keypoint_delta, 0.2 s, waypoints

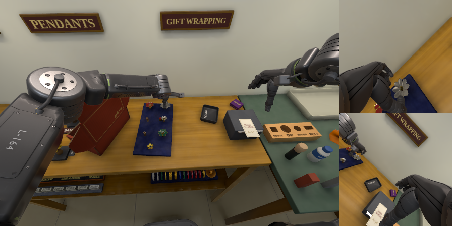R 274 306 330, 0 100 0, -9 0 100, 81, tips 13 -10 103, 18 89 104, 3 90 105, -11 90 102, -24 88 86. L -19 505 503, 0 100 0, -2 0 -100, 33, tips 13 -8 92, 13 -71 92, 5 -36 63, -8 -34 55, -18 -32 50. Base. Camera 563, 0 76 65, 100 0 0

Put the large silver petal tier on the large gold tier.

R500500500500500500500500500 L499502500500500504500500495t500500500i500500500m500500499r500500500l500500500
